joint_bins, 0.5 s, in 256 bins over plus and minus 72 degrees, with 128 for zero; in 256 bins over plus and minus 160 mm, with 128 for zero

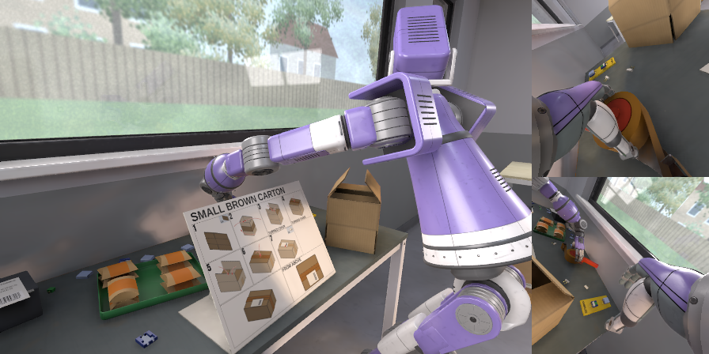R joints 49 66 2 112 96 -74 -19, 471 -288 341, 18 18 -97, 68 69 25, 75, tips 15 2 124, 21 91 125, 4 92 126, -12 91 122. L joints 96 34 -101 40 140 -63 -98, 577 226 46, 0 -4 -100, -9 100 -4, 96, tips 17 4 124, 21 -113 118, 3 -111 123, -13 -108 121. Torso joints 441. Base. Camera -284 833 477, 74 -63 -22, -64 -77 2

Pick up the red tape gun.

128 128 128 128 128 128 128 198 128 128 128 128 128 128 128 128 128 128 128 128 151 159 123 197 107 148 173 228 126 128 128 128 128 128 128 128 128 128 127 128 128 128 128 128
